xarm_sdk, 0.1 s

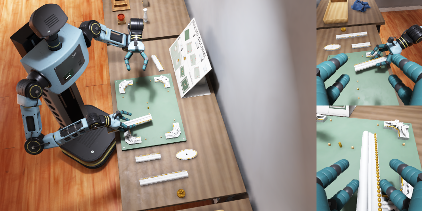R 479 -24 96, 54 64 -55, 77 -64 0, 58, tips 19 -37 131, 19 37 131, -19 24 132, -19 -23 132. L 426 154 348, 43 -73 -53, -86 -50 0, 63, tips 19 40 131, 19 -39 131, -19 -39 131, -19 39 131. Base. Camera 986 -597 1486, -26 46 -85, 86 51 1
right.set_servo_cartesian([479.3, -23.8, 96.0, 179.6, -56.9, 50.8])
right.set_gripper_position(445)
right.move_thumb(18.6, -37.1, 131.1)
right.move_index(18.6, 37.5, 131.0)
right.move_middle(-18.6, 23.7, 132.1)
right.move_ring(-18.6, -23.1, 132.4)
left.set_servo_cartesian([425.6, 154.1, 348.2, 179.9, -58.1, -59.6])
left.set_gripper_position(479)
left.move_thumb(18.6, 39.7, 130.9)
left.move_index(18.6, -39.5, 131.0)
left.move_middle(-18.6, -39.5, 130.8)
left.move_ring(-18.6, 39.3, 131.3)
base.move(0.0, 0.0, 0.0)

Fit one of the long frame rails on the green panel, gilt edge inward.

right.set_servo_cartesian([458.7, 8.2, 95.5, 180.1, -56.9, 62.8])
right.set_gripper_position(447)
right.move_thumb(18.6, -37.3, 131.1)
right.move_index(18.6, 37.8, 131.0)
right.move_middle(-18.6, 5.5, 126.6)
right.move_ring(-18.6, -4.2, 126.4)
left.set_servo_cartesian([425.6, 154.3, 348.2, 179.9, -58.1, -59.6])
left.set_gripper_position(476)
left.move_thumb(18.6, 39.5, 130.9)
left.move_index(18.6, -39.2, 131.0)
left.move_middle(-18.6, -39.6, 130.8)
left.move_ring(-18.6, 40.1, 130.9)
base.move(0.1, 0.1, 0.0)
